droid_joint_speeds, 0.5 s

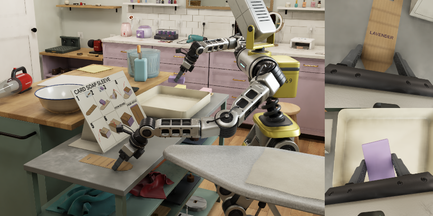R joints 67 103 -68 130 71 -63 -134, 379 -423 174, 52 -11 -85, -20 -98 0, 59. L joints 53 36 -44 53 -111 56 -26, 653 319 16, 52 -27 -81, -46 -89 0, 79. Torso joints 386. Base. Camera 537 1694 702, -3 -95 -32, -100 3 0

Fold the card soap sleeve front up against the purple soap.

[0.00, 0.00, 0.00, 0.00, 0.00, 0.00, 0.00, 0.55, 0.00, 0.01, -0.07, 0.14, -0.23, 0.01, 0.47, 0.32, 0.000, 0.000, 0.000, 0.000]
